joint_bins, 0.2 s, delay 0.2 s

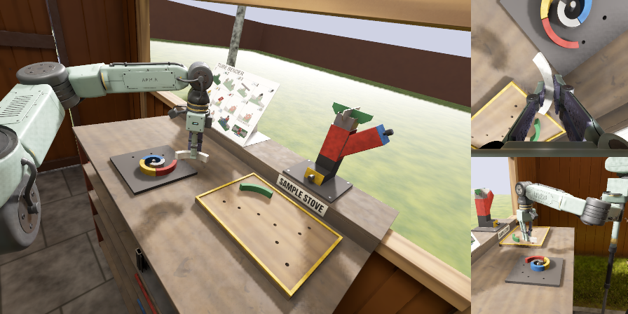R joints -54 100 78 103 -103 -99 8, 711 13 116, 0 -1 -100, 85 52 -1, 14. Torso joints 607. Base. Camera 191 -364 494, 79 34 -50, 48 -86 17

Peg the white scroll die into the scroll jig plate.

120 124 130 112 134 127 195 0 128 128 128 128
